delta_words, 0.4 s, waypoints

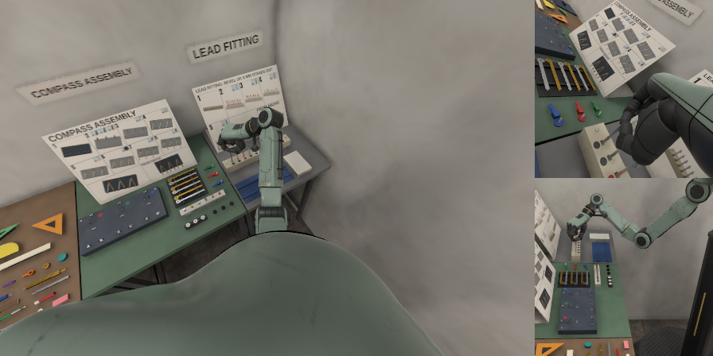R -162 627 563, -23 97 5, -92 -24 31, 0, tips 21 50 127, 26 61 129, 8 54 76, -14 52 67. Base. Head 14 56. Camera 1531, 0 83 56, 100 0 0

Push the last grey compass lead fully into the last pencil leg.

R left 4 down 6 near 2 tipaway 0t505521487i504480487m500500500r500500500 B500500500
